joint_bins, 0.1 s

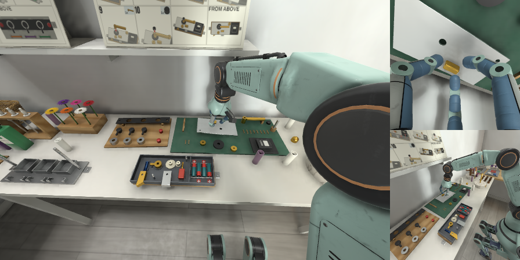R joints -16 14 81 -5 59 -72, 572 139 60, 22 4 -97, 2 100 5, 32, tips 0 -29 147, 19 11 147, -19 11 147. Torso joints 22. Base. Head 3 45. Camera 104 214 468, 70 3 -71, 5 -100 0

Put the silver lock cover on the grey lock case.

129 130 125 128 124 128 25 128 129 125 119 123 123 137 123 123 128 128 128 128 128 128
